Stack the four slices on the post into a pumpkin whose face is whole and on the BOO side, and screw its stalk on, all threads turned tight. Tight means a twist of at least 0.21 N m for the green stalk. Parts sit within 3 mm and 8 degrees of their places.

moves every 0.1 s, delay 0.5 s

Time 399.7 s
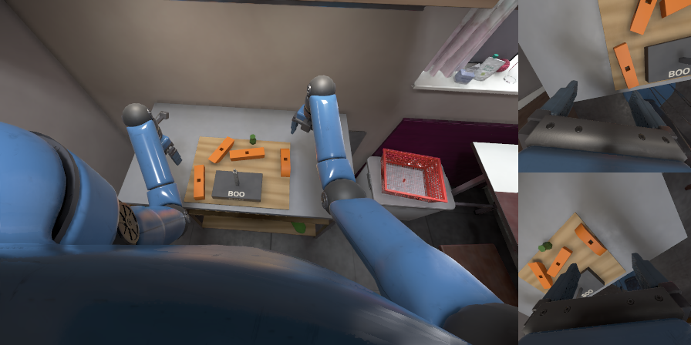C563 R541672374500600501583501444094e547625295 L410682360501600503588501453094e437646287

hold
B501503504
B505510516
B510520531
B514530545
R494501504 B516537556
B518542564
B519545568
B519545568
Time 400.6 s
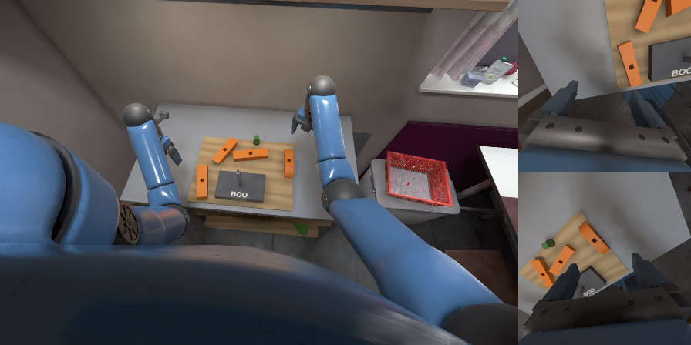C563 R541672375499600501583501444094e547625295 L409681361500600503588502453094e437646288

B518543565
B516538559
B514531549
B510522536
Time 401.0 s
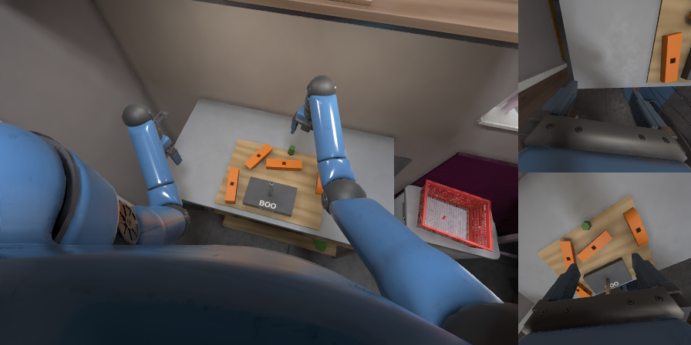C563 R541672374500600501583501444094e551624291 L410682360501600503588501453094e441646286

B506513522
L504496497
hold
hold
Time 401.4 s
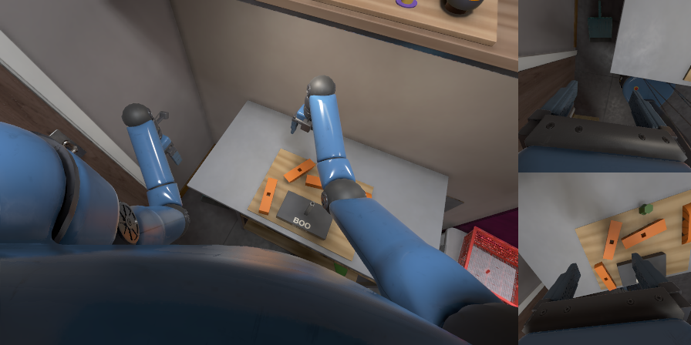C563 R542672374500600501583500444094e551624292 L410682360501600503588500453094e441646286

hold
hold
hold
hold
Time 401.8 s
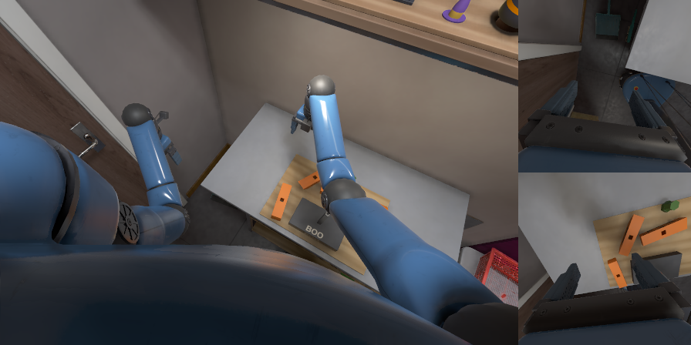C563 R542672374500600501583500444094e548624294 L410682360501600503588500453094e438646286

hold
hold
hold
R504508498504503495463 L510507501506500498473
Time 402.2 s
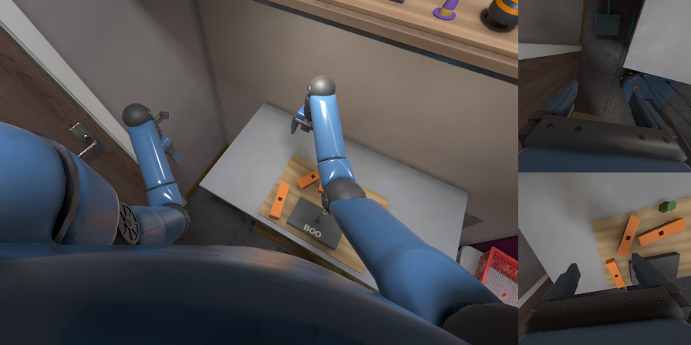C563 R541672375500600501583501444094e547625295 L410682360500600503588501453094e437646287

R506516498508506490500 L520516502512500495500
R507519496510507488500 L527521502515500493500
R508518494511507488500 L530521501516501492500
R509519493511507488500 L534522500517501492500
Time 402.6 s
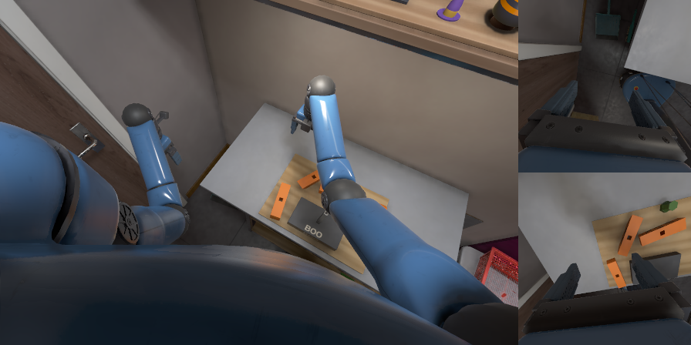C563 R541672375500600501583501444094e547625295 L410682360501600503588501453094e437646287

R510519493511507487500 L536522500517500492500
R510519492511507487500 L537522500517499492500
R510519492511507488500 L537523499518499492500
R511518491511507488500 L537524497518500492500
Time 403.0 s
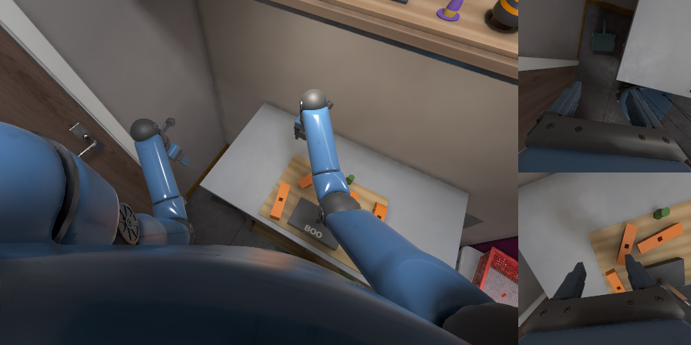C563 R544679373515598512578496437064e545630288 L419689361509598520588502453074e441649278

R510518489511507488500 L538524495517500492500
R511518488511507488500 L540523492517499492500
R512518487511506488500 L540522487517499492500
R512518486511506489500 L540519481517499492500
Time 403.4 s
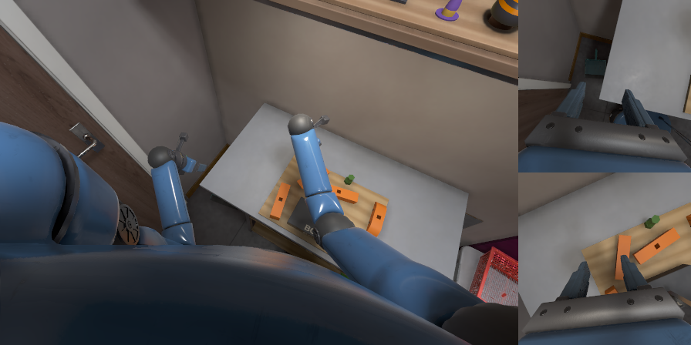C563 R548687370535590525569493428057e543637278 L435699361520587544589503454067e447651261

R511517486512506489500 L539516477516498493500
R511515486511506490500 L534511474513498494500
R509512488509505492500 L527506473510498495500
R505507493505502495500 L520502475507497497500
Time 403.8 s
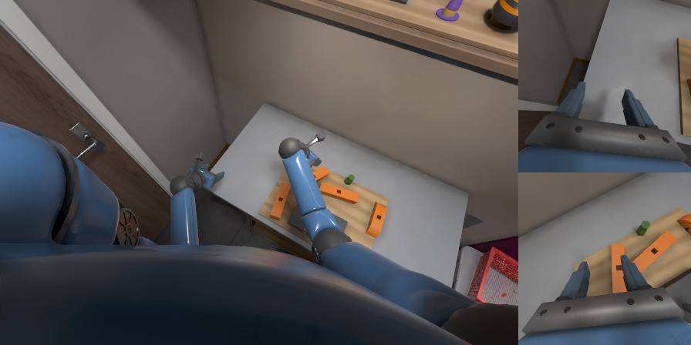C563 R553695365554577535560494420057e542642269 L452709358529570565590504456067e451650245

L515499479504497498500
R500500500500500500500 L514497481502498498500
L514494481501498499500
L514491483
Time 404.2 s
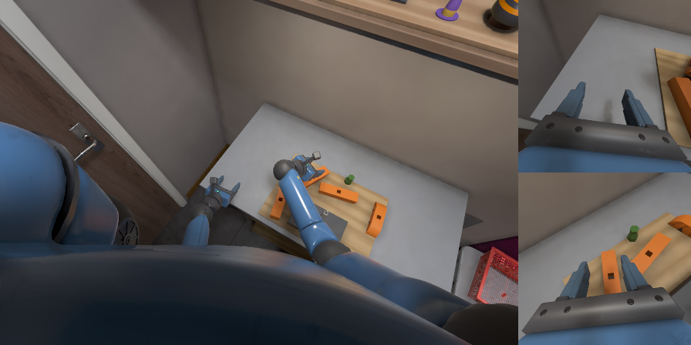C563 R558703359569561540551499414057e541645263 L468715348533551579591504460067e448647233

L513489485498499500500
L513490485496499500500
L517488483493499501500
L518486484491500501500
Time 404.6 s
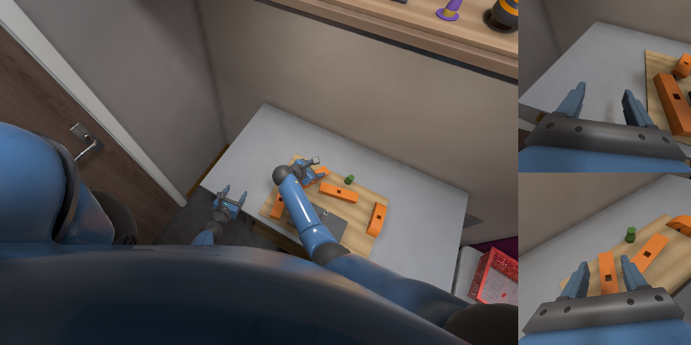C563 R559704358571557542551500414057e541645261 L475715338531546583593504464067e438644226

L517485486490500502500
L514486489490500502500
L509492493494500501500
L503498498498500500500
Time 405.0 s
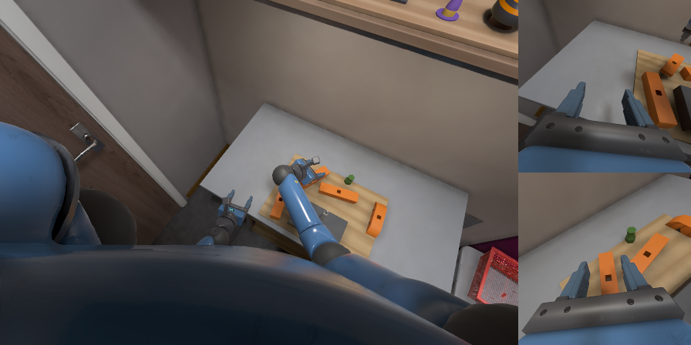C563 R559704358571557542551500414057e541645261 L481711331529549582594503466067e425641226

hold
hold
hold
hold
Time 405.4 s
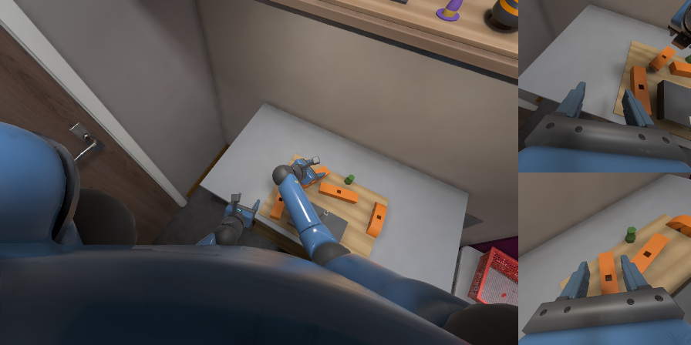C563 R559704358571557542551500414057e541645261 L488704325527561574594500465067e416640231

hold
L499499500
hold
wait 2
R500502500 L500502500
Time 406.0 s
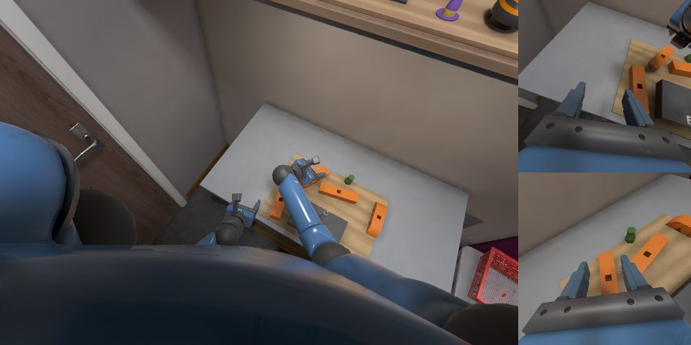C563 R559704358571557542551500414057e541645261 L488704325527561574594500465067e416640232

R500509500e500509501 L500509500e500509500
R500517500e500518500 L500517500e500518500
R500520500e500521500 L500521500e500521500
R500518500e500520500 L500518500e500520500
R500513500e500515500 L500513500e500515499
